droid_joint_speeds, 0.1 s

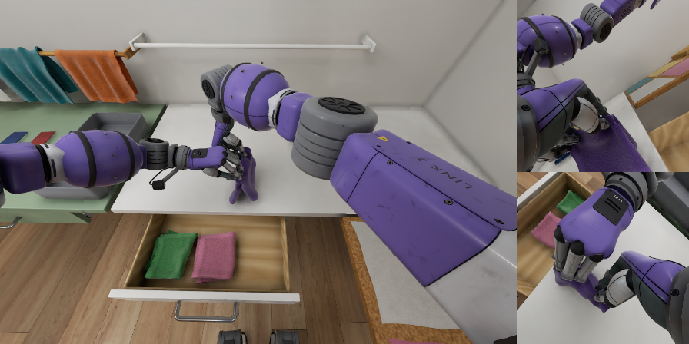R joints 98 -12 -84 34 -103 84 136, 546 57 926, -1 -58 -81, 0 81 -58, 1, tips 17 34 125, 21 51 126, 4 49 126, -12 47 121. L joints 95 46 -110 81 5 50 57, 462 60 927, 0 -66 -75, -1 75 -66, 0, tips 13 -37 124, 21 -52 126, 2 -51 127, -12 -48 122. Torso joints 473. Base. Head 0 52. Camera 141 0 1356, 62 0 -78, 0 -100 0

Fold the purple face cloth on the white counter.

[-0.03, 0.38, -0.05, 0.54, -0.04, 0.05, 0.17, 1.00, 0.000, 0.000, 0.000, 0.000, 0.000, 0.000, 0.000, 0.000, 0.000, 0.000, 0.000, 0.000, -0.11, -0.19, 0.10, -0.02, 0.08, -0.13, -0.06, 1.00, 0.000, 0.000, 0.000, 0.000, 0.000, 0.000, 0.000, 0.000, 0.000, 0.000, 0.000, 0.000, 0.000, 0.000, 0.000, 0.00, 0.00, 0.00]
